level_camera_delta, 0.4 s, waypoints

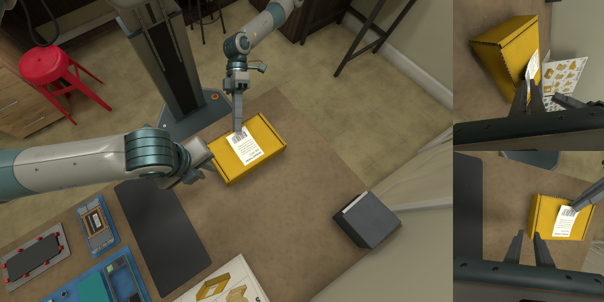R -90 567 156, 21 97 14, 82 -25 52, 25. L -1 624 317, -2 44 -90, 27 -86 -43, 8. Base. Camera 718, -5 93 35, 100 6 0

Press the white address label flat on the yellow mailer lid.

R574521538491500514500 L485499540500499500492 B500500500
